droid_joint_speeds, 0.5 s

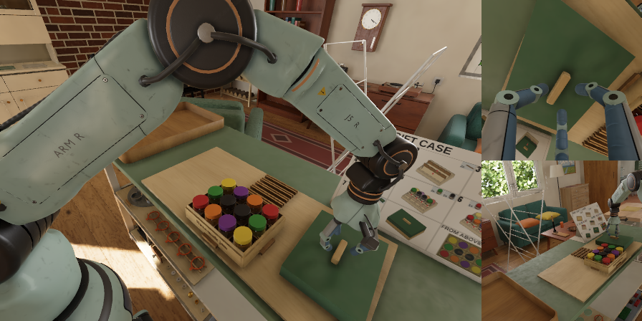R joints 35 41 79 5 55 -130, 471 -337 96, -1 0 -100, -5 100 0, 49, tips 0 -32 147, 28 17 146, -28 17 146. Torso joints 283. Base. Camera 60 -373 533, 62 56 -55, 68 -73 4

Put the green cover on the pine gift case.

[0.00, 0.08, 0.00, 0.01, -0.09, -0.01, 0.89, 0.000, 0.022, -0.001, -0.026, -0.015, 0.000, 0.026, -0.015, 0.000, 0.000, 0.000, 0.000, 0.000]
